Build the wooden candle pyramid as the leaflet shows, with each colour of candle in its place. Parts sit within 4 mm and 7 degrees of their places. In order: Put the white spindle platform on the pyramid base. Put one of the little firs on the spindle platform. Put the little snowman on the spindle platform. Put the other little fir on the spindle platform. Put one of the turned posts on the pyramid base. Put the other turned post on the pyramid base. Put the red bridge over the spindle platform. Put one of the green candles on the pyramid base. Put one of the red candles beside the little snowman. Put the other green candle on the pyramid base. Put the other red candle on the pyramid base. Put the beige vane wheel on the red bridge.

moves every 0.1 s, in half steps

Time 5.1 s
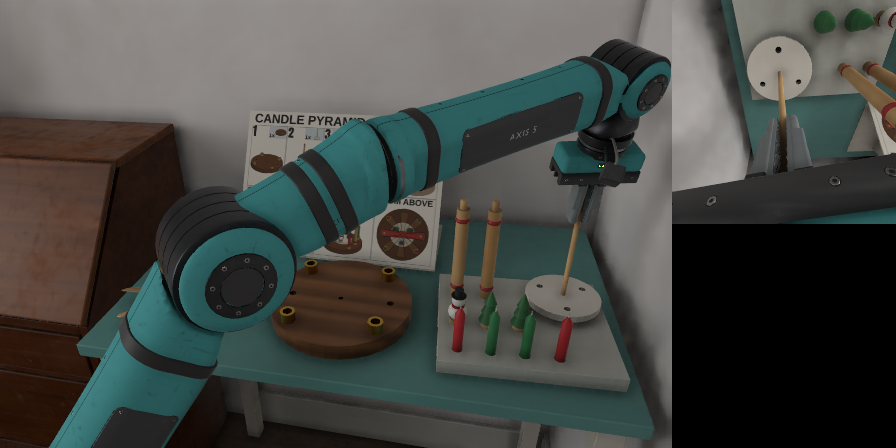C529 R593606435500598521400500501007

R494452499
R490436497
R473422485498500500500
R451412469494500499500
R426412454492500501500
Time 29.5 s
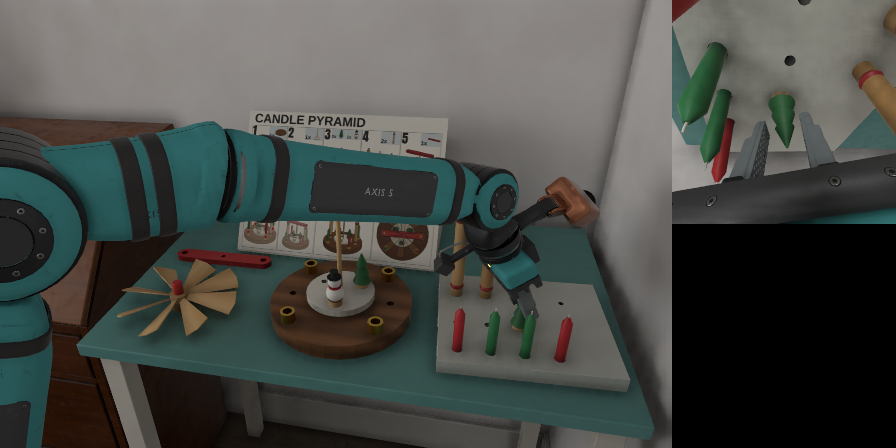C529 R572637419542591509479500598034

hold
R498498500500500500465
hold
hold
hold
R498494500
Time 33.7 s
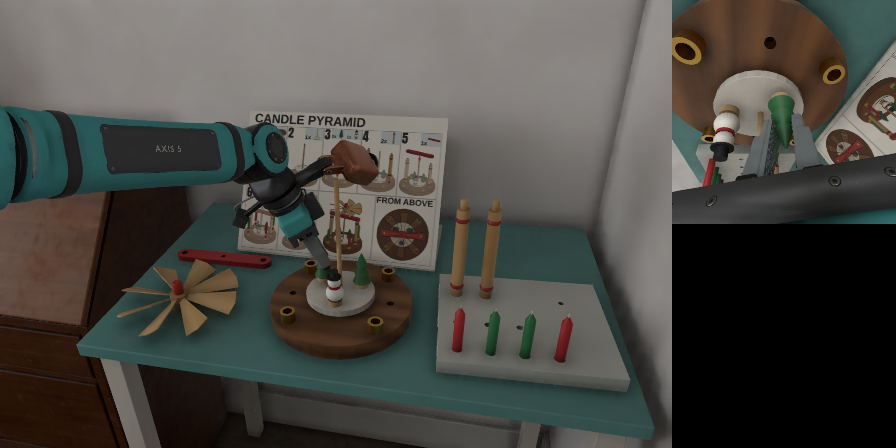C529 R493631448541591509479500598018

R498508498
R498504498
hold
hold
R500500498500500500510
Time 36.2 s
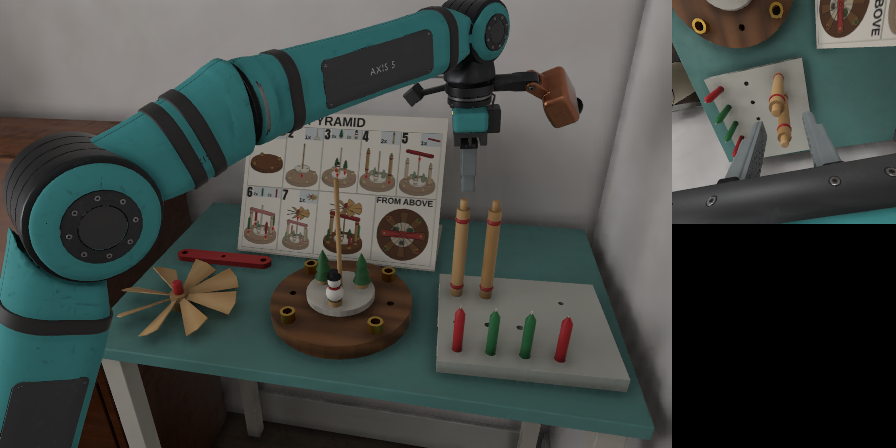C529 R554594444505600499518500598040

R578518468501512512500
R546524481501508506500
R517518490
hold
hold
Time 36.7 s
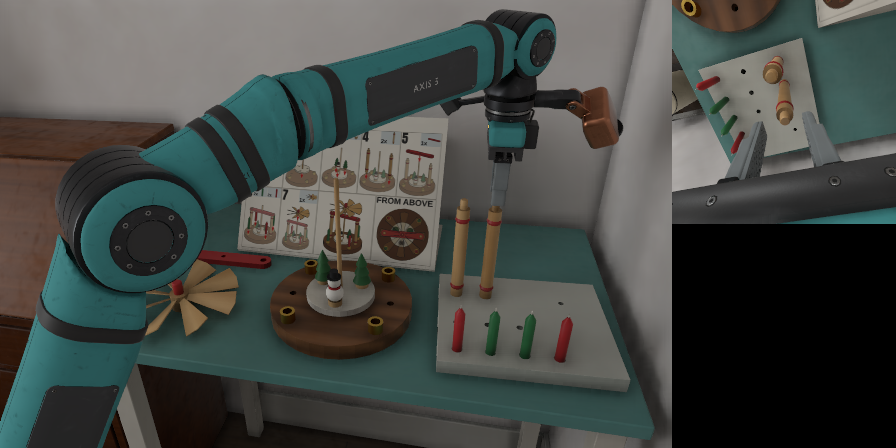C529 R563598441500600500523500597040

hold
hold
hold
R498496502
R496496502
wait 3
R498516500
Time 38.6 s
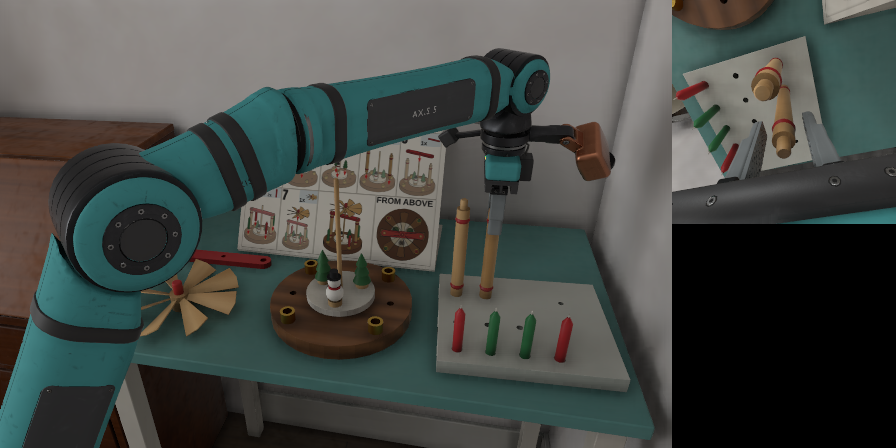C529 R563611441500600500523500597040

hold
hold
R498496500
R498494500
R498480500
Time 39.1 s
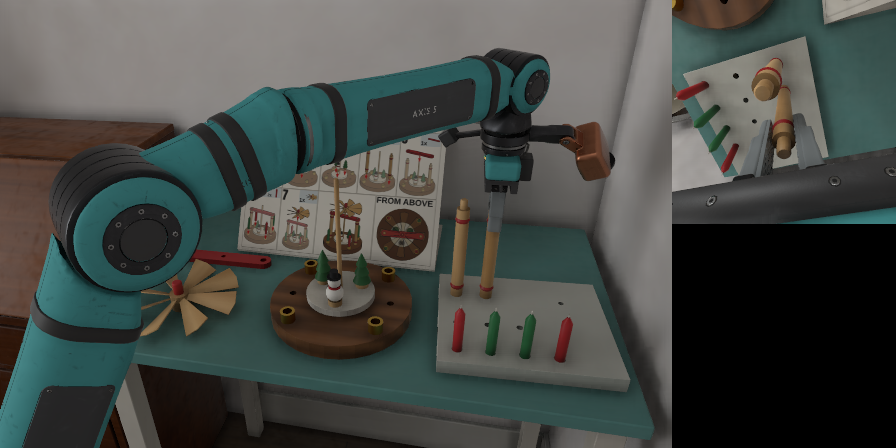C529 R563611441500600500523500597021

R496466500
R493456493
R486456482
R466460458
R442464438
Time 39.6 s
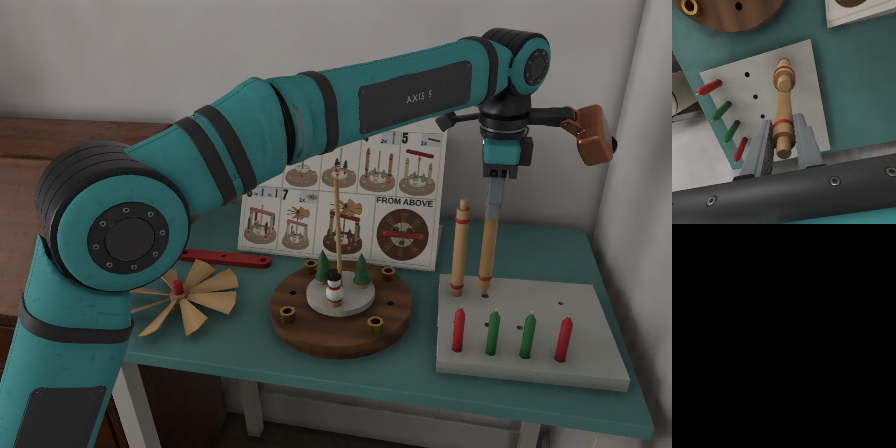C529 R559603437500600500522500597021

R411472445500500498500
R389482468
R373492501
R367498518
R373502527
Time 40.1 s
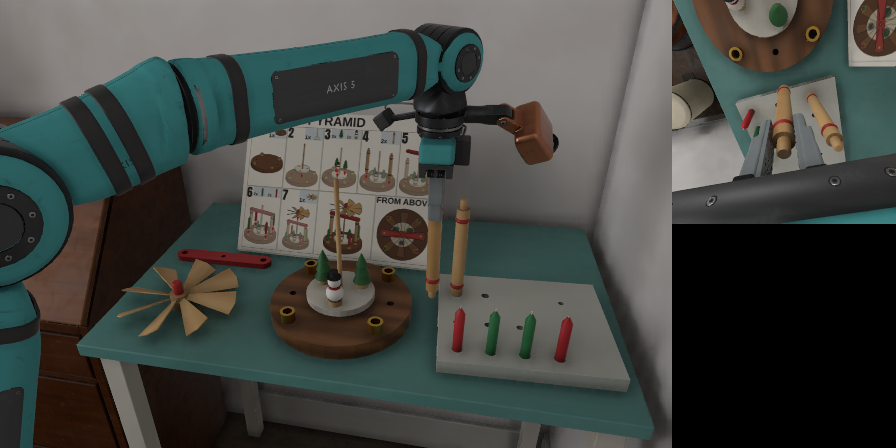C529 R534601433501600500522500597021

R385506526500500502500
R420514518
R455522509
R481520504
hold
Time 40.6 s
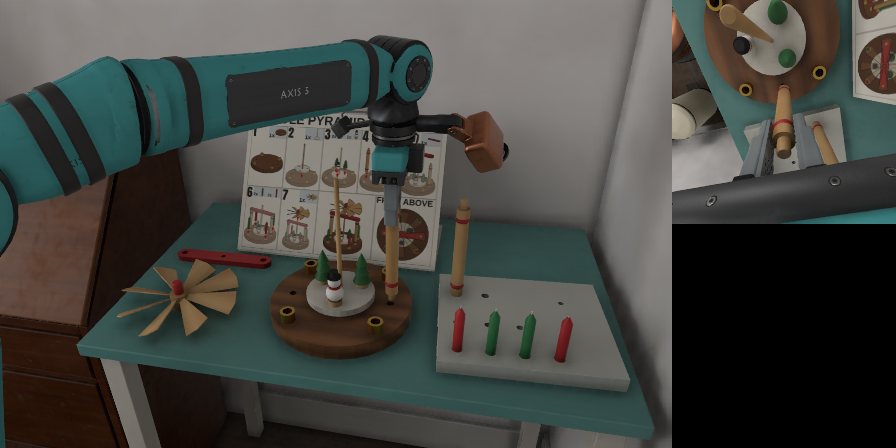C529 R521605437500600500523500597021

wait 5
R500498498
hold
hold
R498496498
hold
hold
R496500498
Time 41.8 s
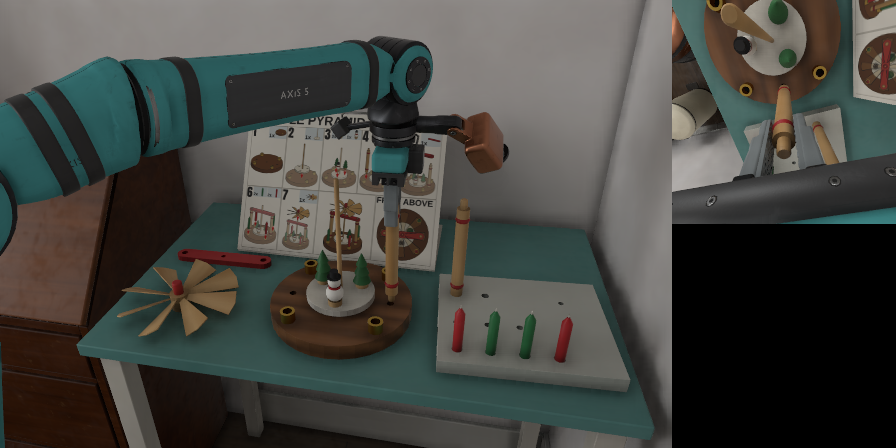C529 R521605436500600500523500597021

R494502497
R496506498
R496508500
R498512500
R498514500
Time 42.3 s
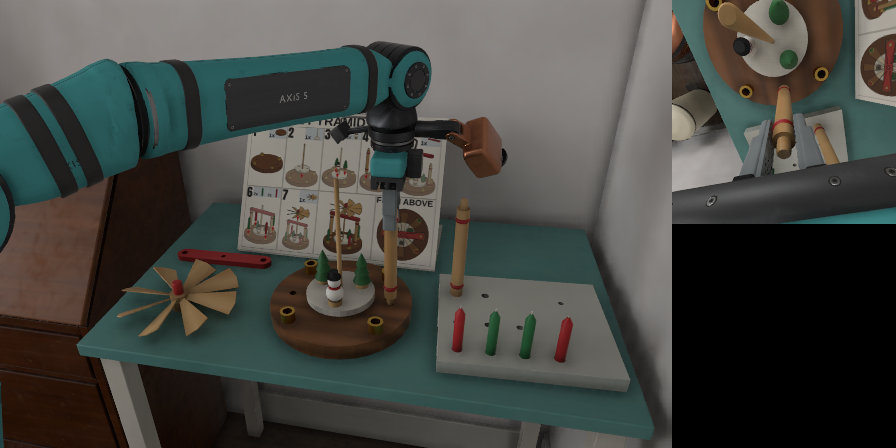C529 R520607436500600500523500597021

R498516500
R498516498
R498512498
R498506498
R498502500
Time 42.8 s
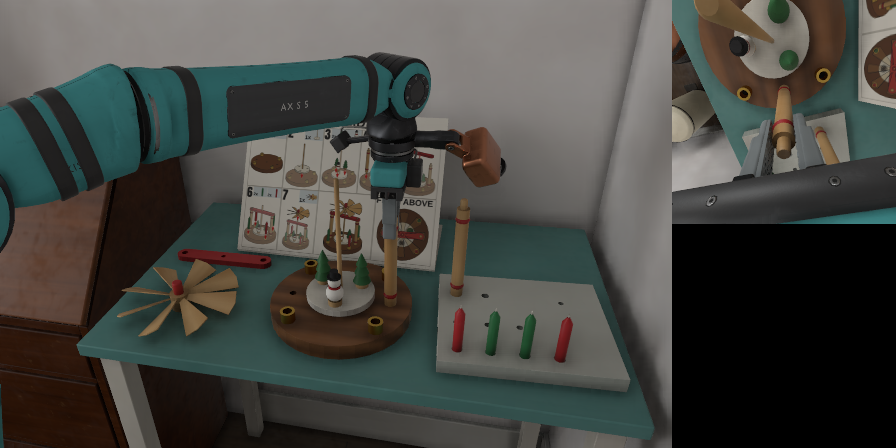C529 R520610436500600500523500597021

hold
hold
R498498500500500500512
hold
R498498498
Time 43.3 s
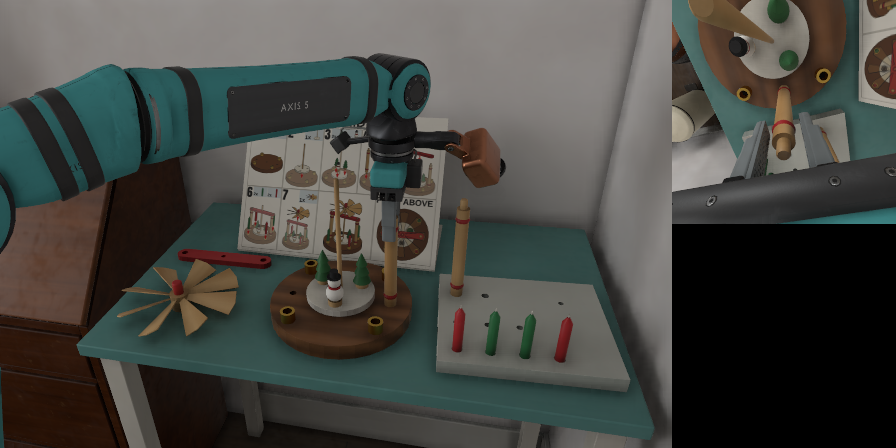C529 R520611436500600500523500597033

hold
R498494498
R500478500
R500456500
R506432497
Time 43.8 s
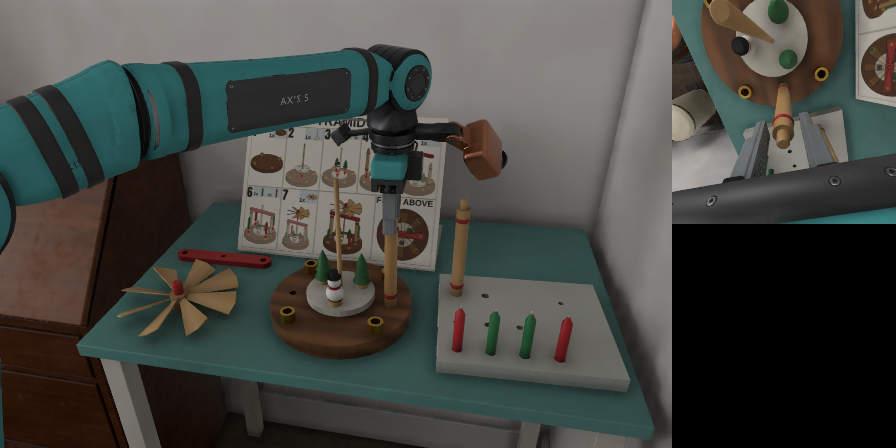C529 R520606436500600500523500597033

R519420496500498500506
R544424501
R570438507
R592462520
R604482529
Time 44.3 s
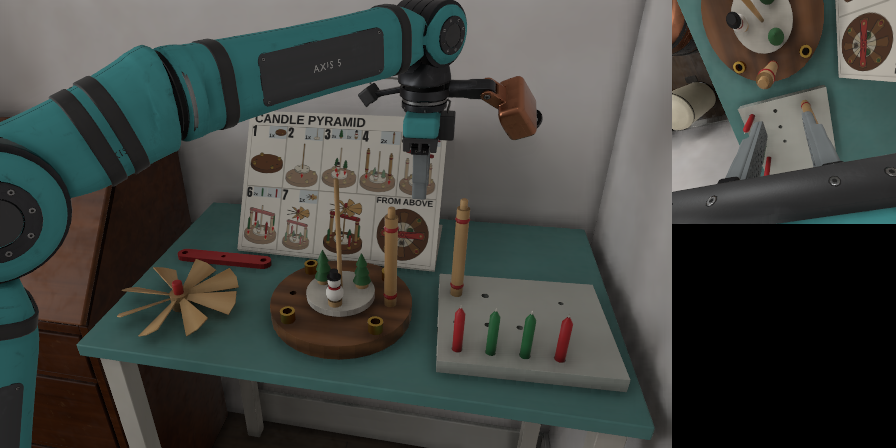C529 R534592438500600500522500598039

R603504531500502500500
R591518530
R564528521
R537532512
R514522503
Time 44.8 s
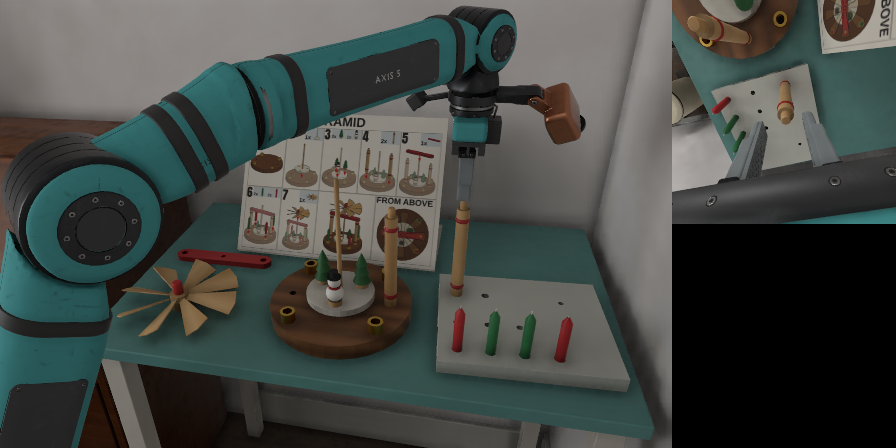C529 R550598443500600500522500597039

hold
hold
hold
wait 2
R498518500
R498536500
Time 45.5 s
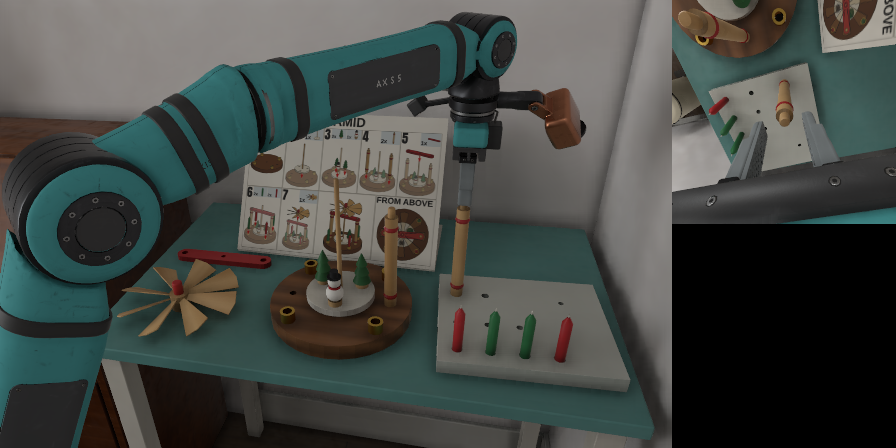C529 R550600443500600500523500597039

R498552500
R498552500
R498544500
R498530500
R498518500
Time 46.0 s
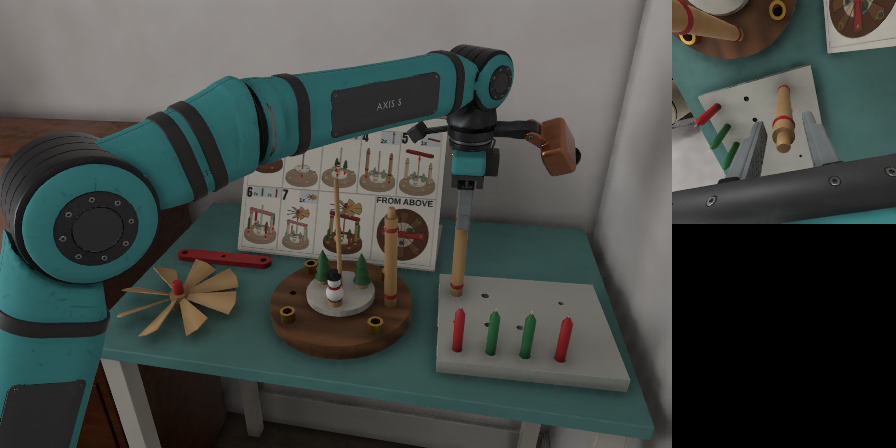C529 R551610443500600500523500597039

hold
hold
R498498500
R498498500500500500460
hold
hold
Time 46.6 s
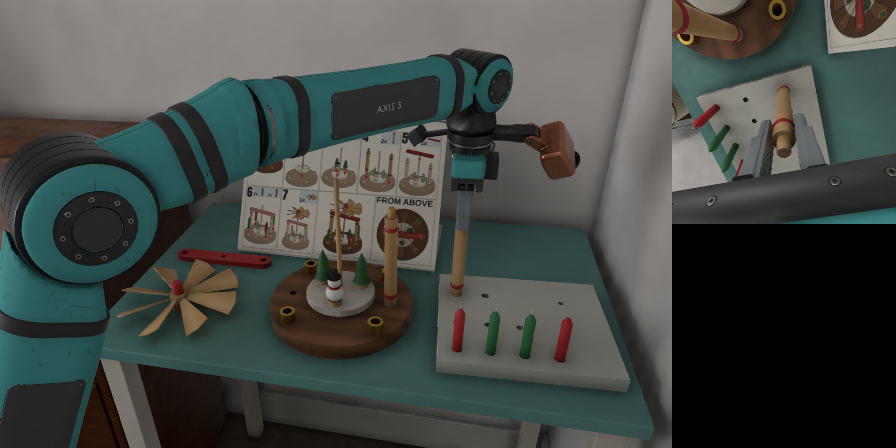C529 R551611443500600500523500597022

hold
R496490498
R496474498
R494460499
R490456503
R467458509
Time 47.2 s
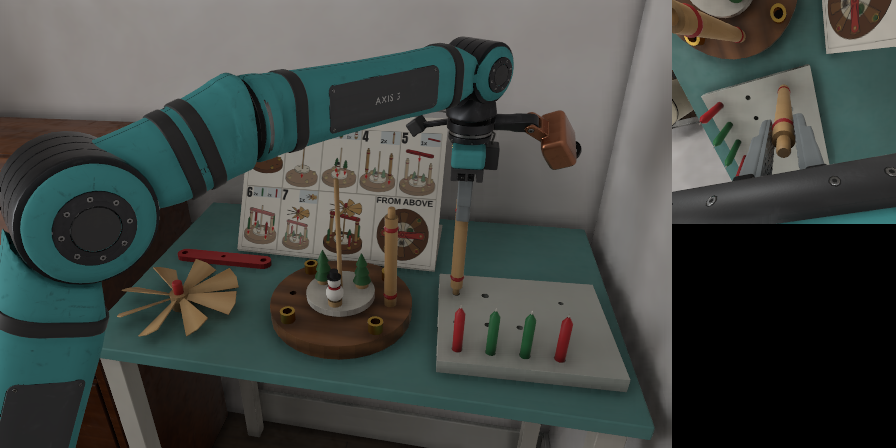C529 R550606443500600500523500597021

R436460518500500502500
R405460526
R386460532502500504500
R378462536
R376464535502500504500
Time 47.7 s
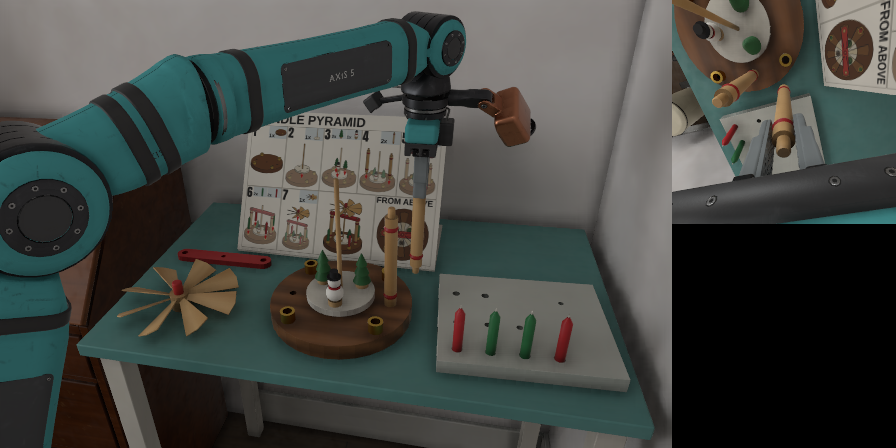C529 R530598449498600500523500597021

R374466533502500504500
R372470531
R371474527502500504500
R369478521
R373490507
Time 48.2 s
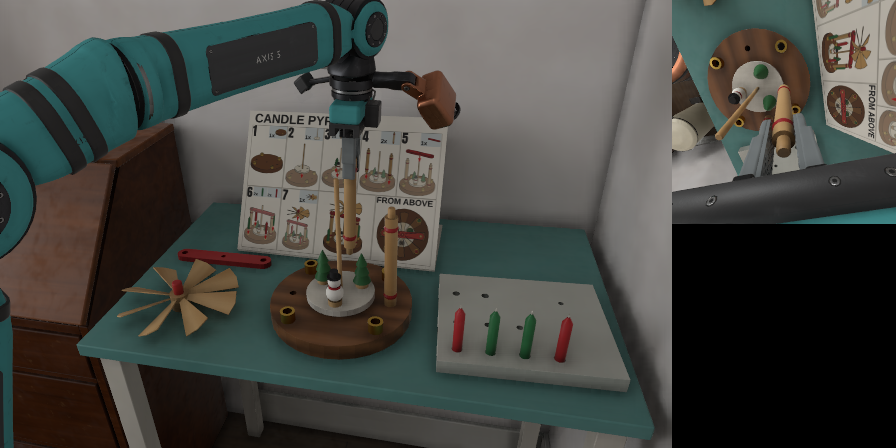C529 R502592456496600501523500597021

R377506487500500500500
R391528465498500498500
R409546444499500494500
R437556445499500494500
R462554458
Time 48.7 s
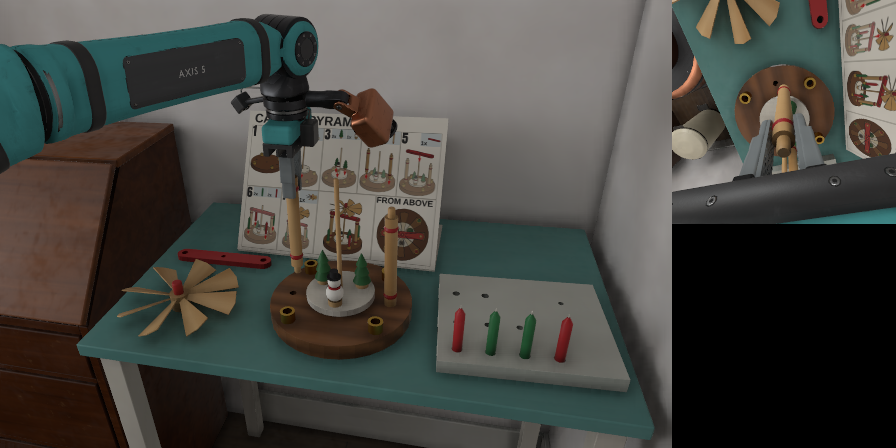C529 R479599449499600500523500597021

R484542478
R495524491
hold
hold
hold
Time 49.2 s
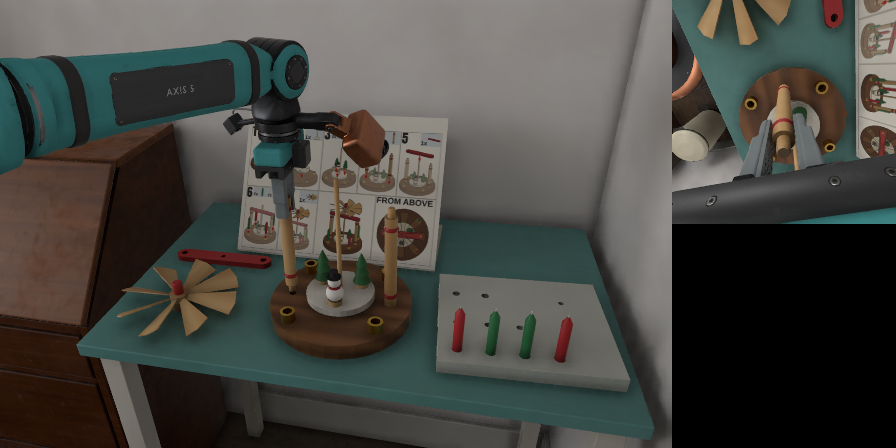C529 R478605446499600500523500597021

R500498498
R500500498
R500504496
R500508498
R500512498
R498516498
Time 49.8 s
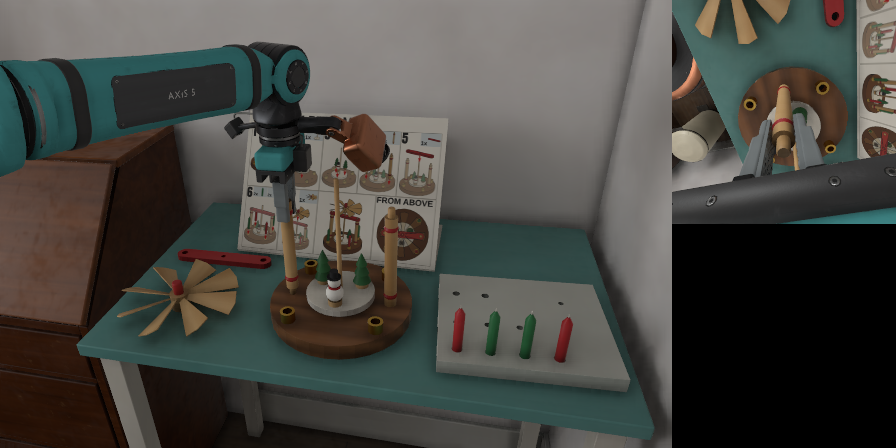C529 R478607446499600500523500597021

R498516498
R498516498500500498500
R500512498
R498508498
hold
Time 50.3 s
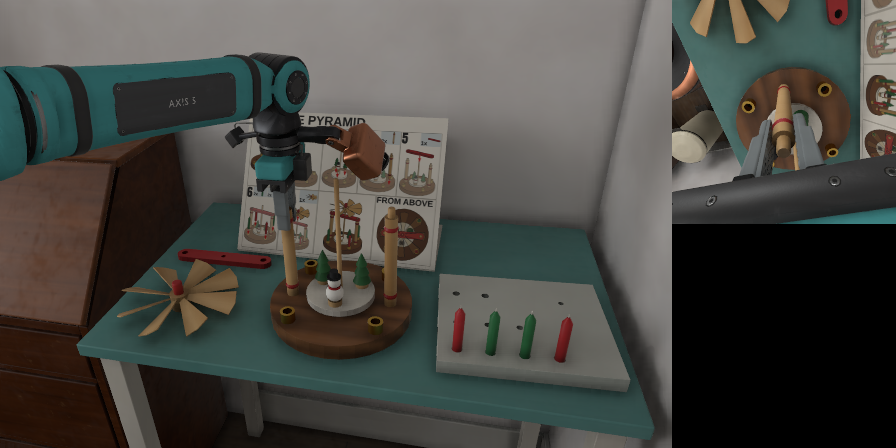C529 R478610446500600500523500597021

hold
R500500498500500500512
hold
hold
hold
R498492498
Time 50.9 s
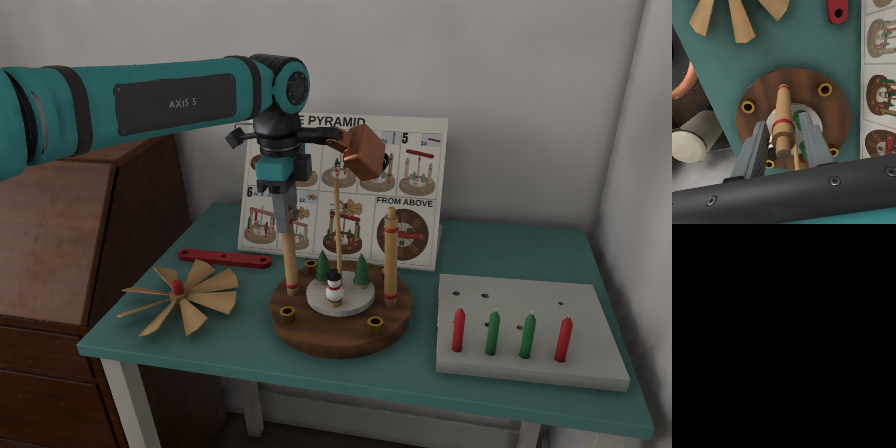C529 R478611446500600500523500597033

R498474500
R496452500
R488428503
R477414508
R464428520
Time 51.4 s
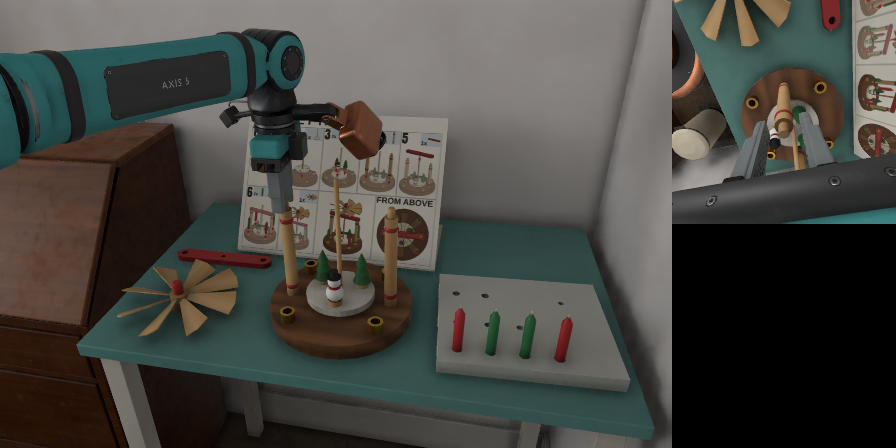C529 R476600447500600500523500597033

R452456533
R442500552
R435536568500498500518
R430562575
R428572575
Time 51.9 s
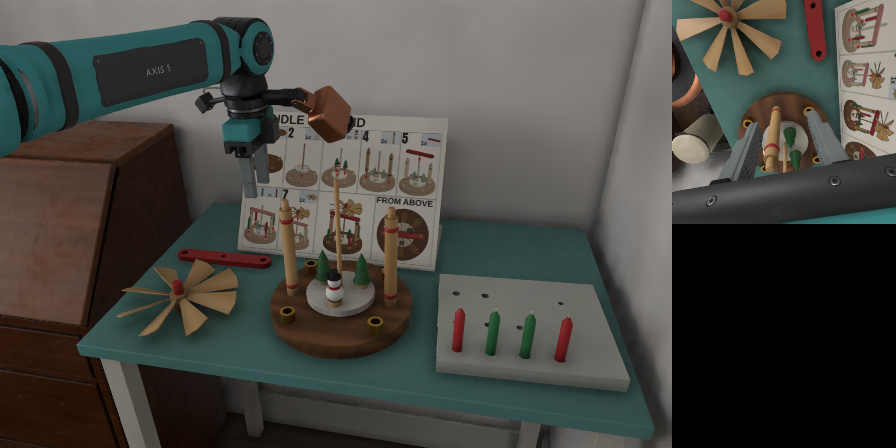C529 R464600459501600499522500598051

R428576573
R431580569
R435584568
R437588566
R439592562
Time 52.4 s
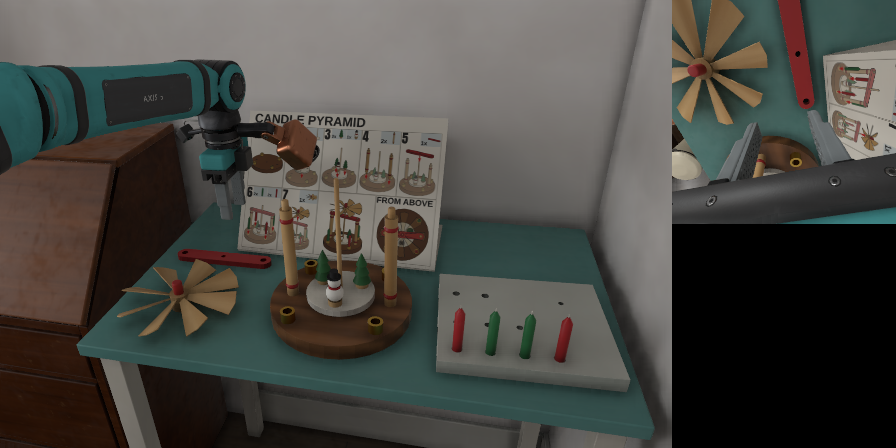C529 R448619475501600499522501598051

R444598557
R451600545
R462600534
R476584520
R489564509
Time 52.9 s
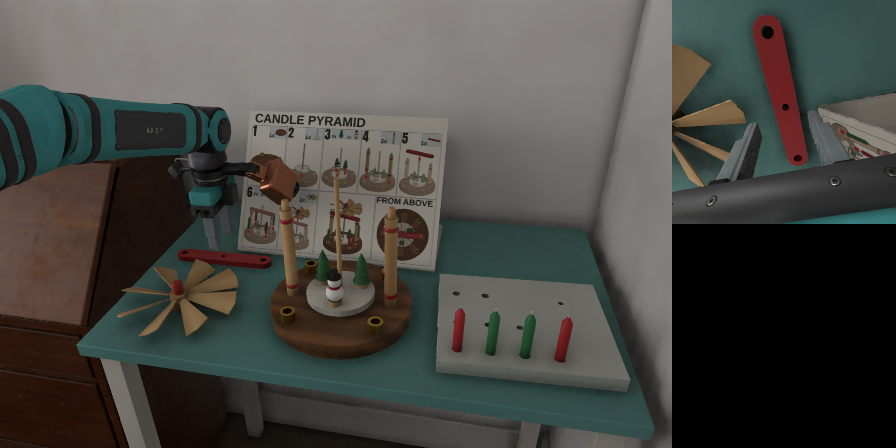C529 R438641485501600499522501598051

R496536502
hold
hold
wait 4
R502496496
hold
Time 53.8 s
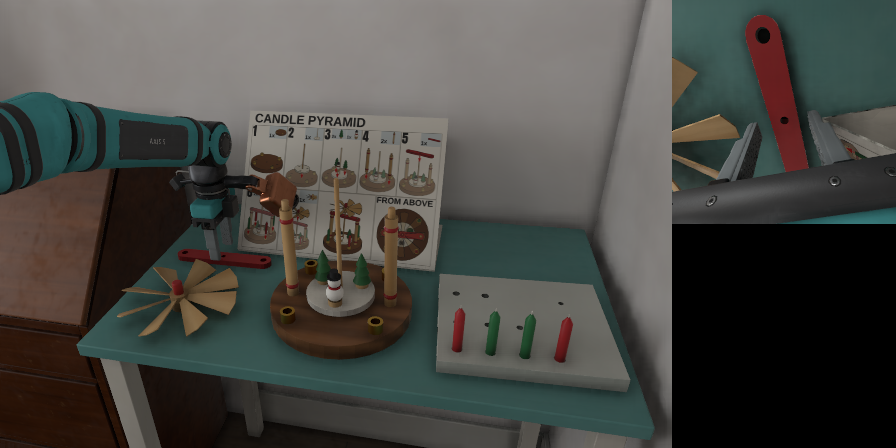C529 R438646486500600500522500598051

hold
hold
R500506498
R500514498500502500500
R500520498
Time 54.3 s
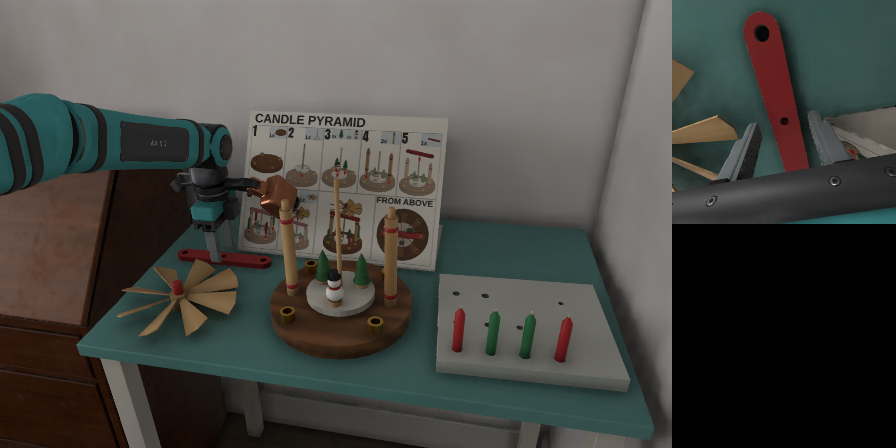C529 R438648486500600500523500597051

R500520498
R500516498
R500512498
R500506498
hold
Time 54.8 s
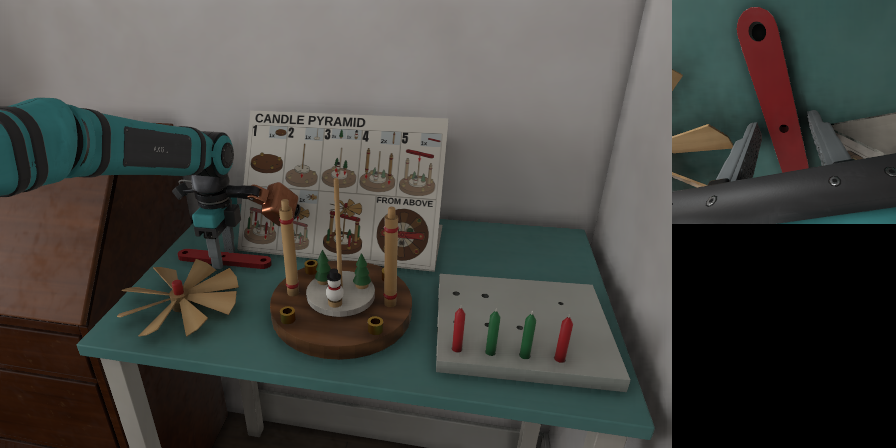C529 R438652486500600500523500597051

hold
R500498496500500500460
R500498498500500500460
R500498498500500500460
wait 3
R500496498502500500463
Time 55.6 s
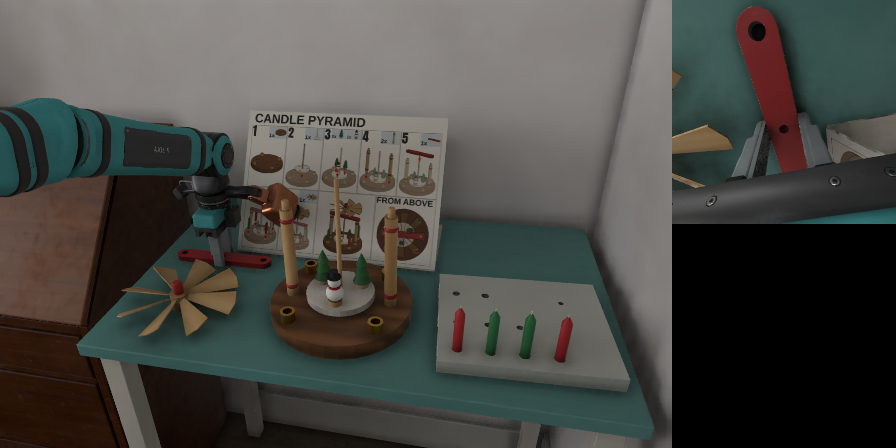C529 R438652486500600499523500597031

hold
R500482496
R505460494
R518430486
R539408474500498500500
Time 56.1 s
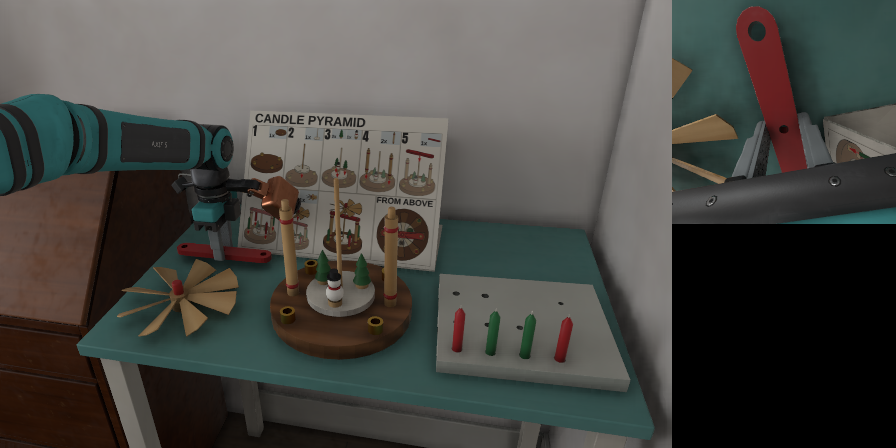C529 R439646485500600500523500597031

R556394462
R569392455
R573396451
R576400449498498498500
R578400448
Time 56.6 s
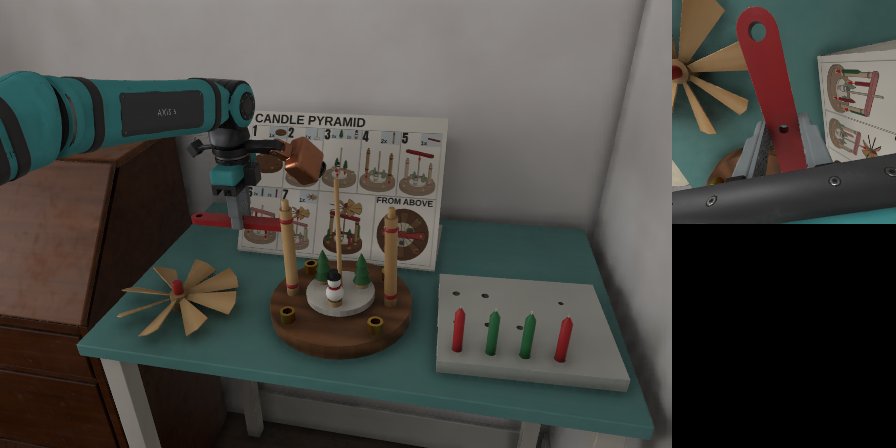C529 R454623476500600500522500598031

R578400448
R578402448
R578404446500498498500
R580404446
R580404444498498498500
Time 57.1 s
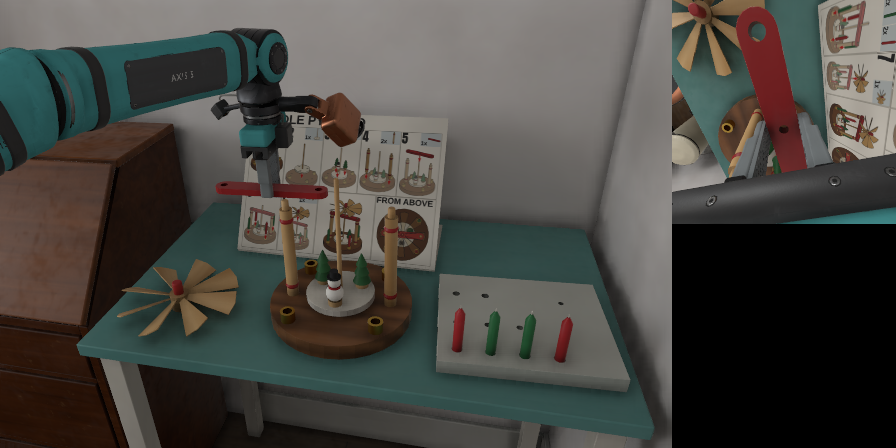C529 R471602465501600500520500598031

R580406442
R579410438
R578420428
R577432417500502500500
R572448409
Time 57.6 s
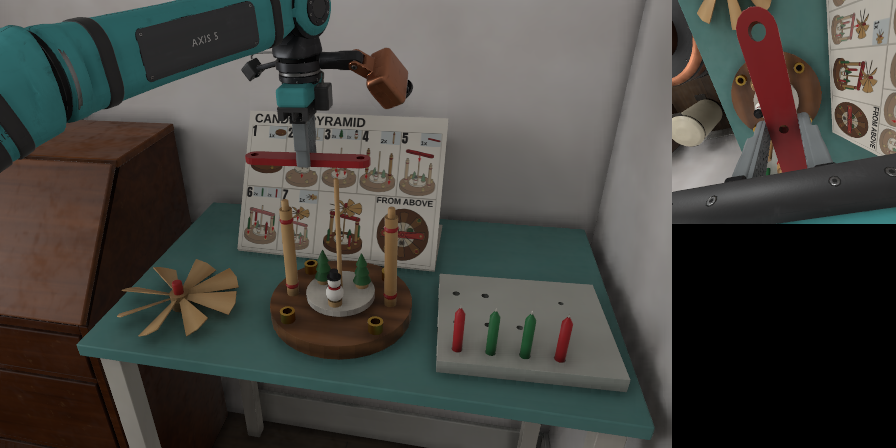C529 R489583450501600500520500598031

R564464404500504502500
R549484419500504502500
R528506447
R511516473
hold
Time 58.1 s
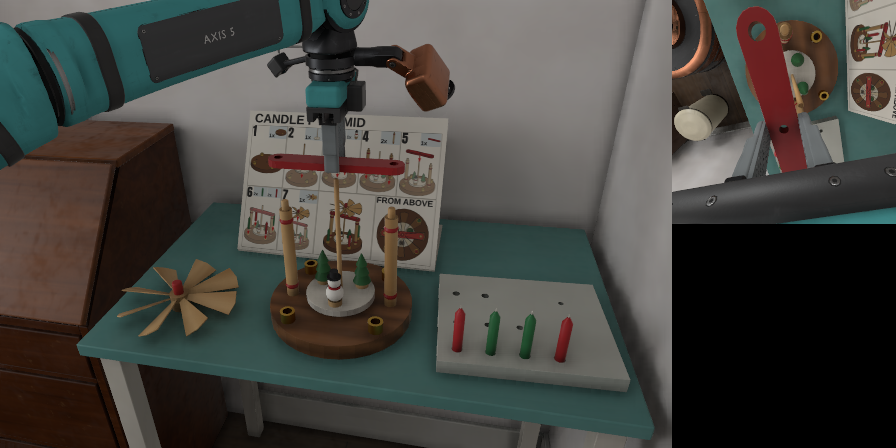C529 R499581435500600500522500597031

hold
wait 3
R498498500
R496498500
hold
hold
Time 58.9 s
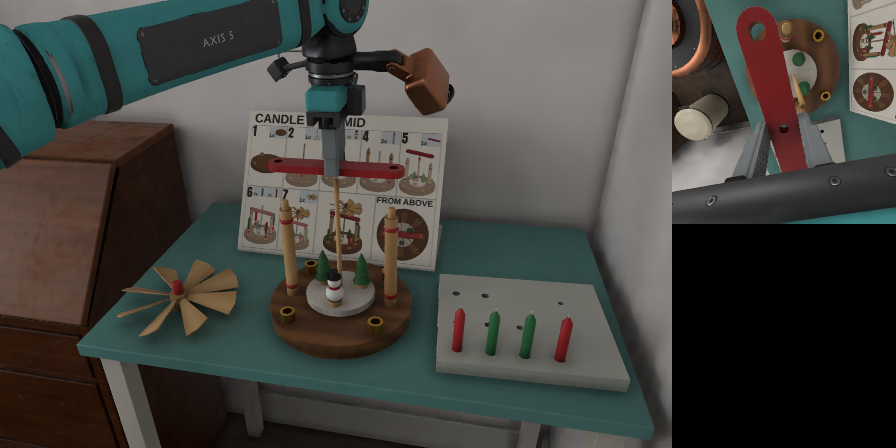C529 R499582435500600500522500597031

hold
R499502512
R500508524
R499514530500502500500
R499518526
R498516518
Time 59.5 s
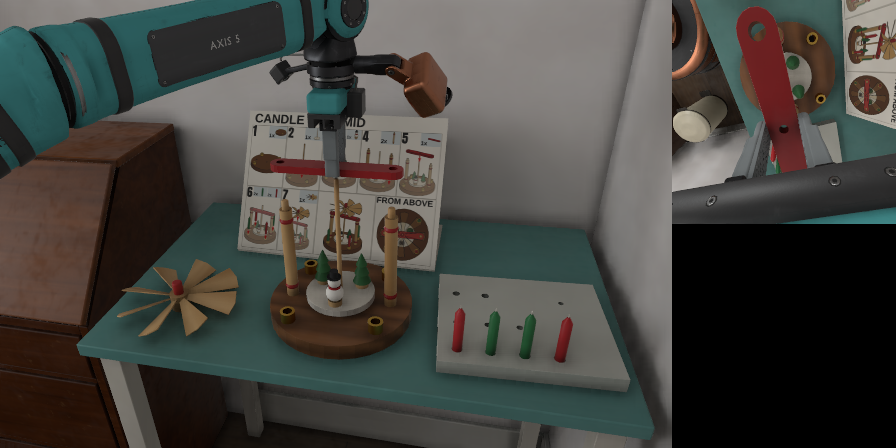C529 R499584439500600499523501597031

R499514512
R497512506
R498510502
R498510500
R498508498
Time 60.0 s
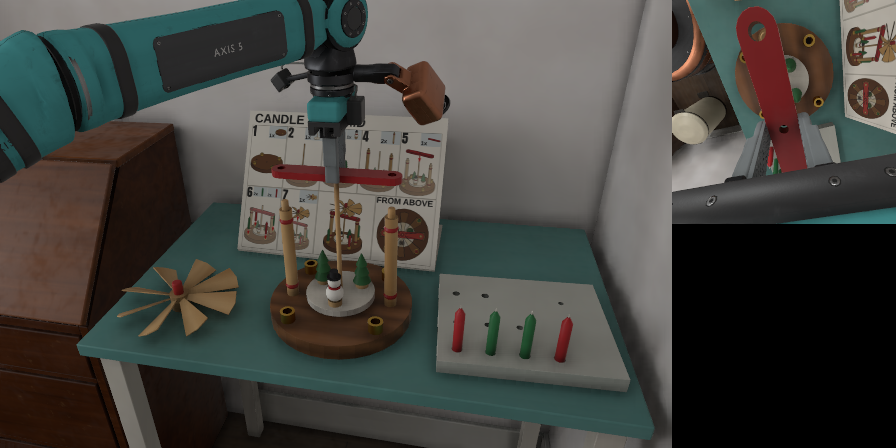C529 R499587441500600500523500597031

hold
R498500498
hold
hold
R498506500
R498516500
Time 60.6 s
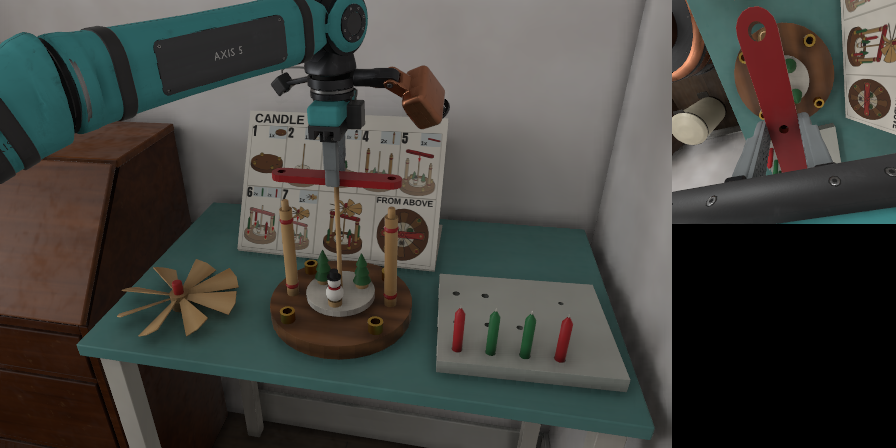C529 R499589441500600500523500597031

R498530498
R498538498
R498536498
R498528498
R498520498
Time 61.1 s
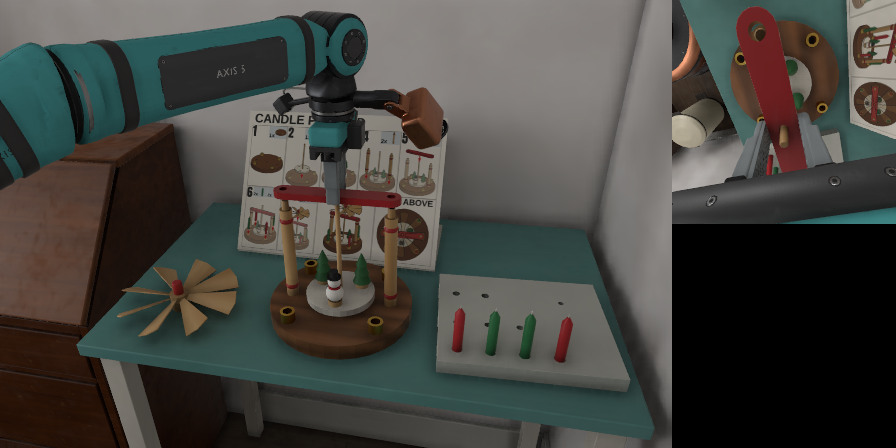C529 R499597441500600500523500597031

R498516498
R498514500
R498514500
R498514498
R498516498
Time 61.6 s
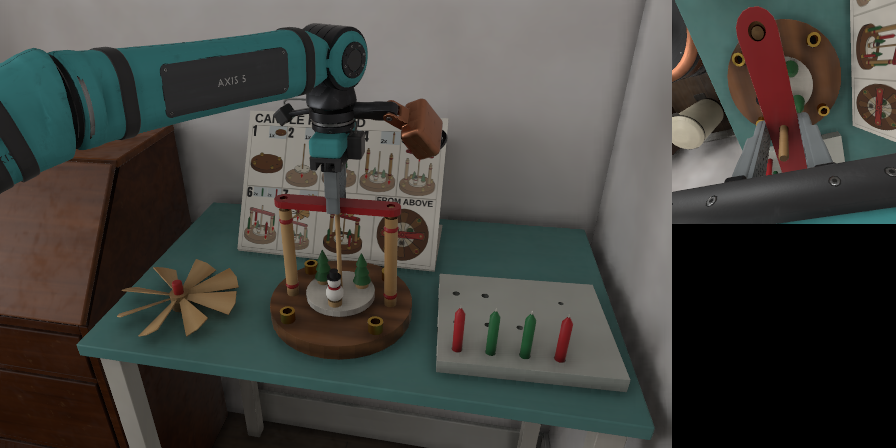C529 R499601441500600500523500597031

R500512498
R500508500
hold
hold
R498500498
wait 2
R498500498500500500513
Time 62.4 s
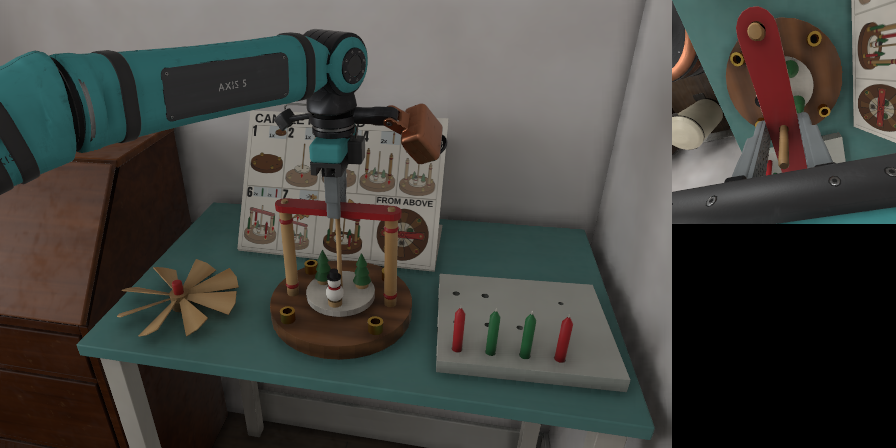C529 R499602441500600500523500597031

hold
hold
hold
R498484498
R500460498
